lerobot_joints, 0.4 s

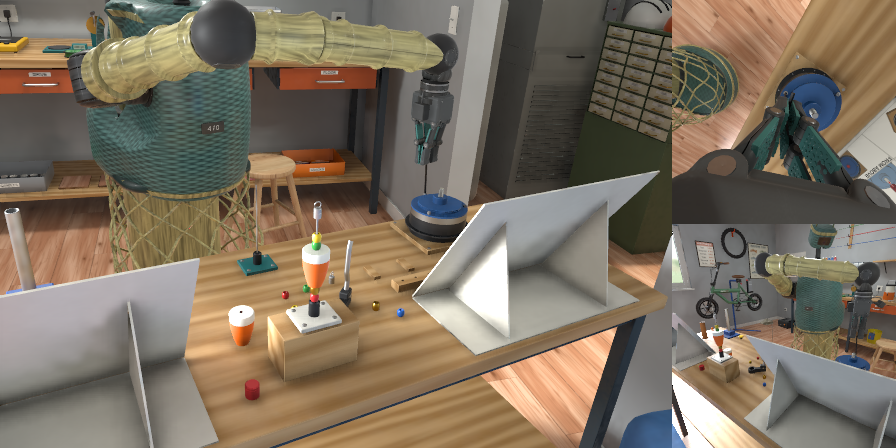R joints 109 -6 82 84 110 82 -8, 608 351 182, 0 1 -100, 99 11 0, 3. Torso joints 555. Camera 1502 -578 613, -72 54 -44, 58 81 5
{"j1.pos": 109.1, "j2.pos": -6.5, "j3.pos": 81.9, "j4.pos": 84.3, "j5.pos": 109.9, "j6.pos": 81.7, "j7.pos": -8.3, "grip.pos": 2, "t1.pos": 555.3}

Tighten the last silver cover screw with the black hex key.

{"j1.pos": 113.6, "j2.pos": -7.6, "j3.pos": 77.5, "j4.pos": 84.9, "j5.pos": 115.1, "j6.pos": 77.6, "j7.pos": 38.4, "grip.pos": 0, "t1.pos": 555.2}
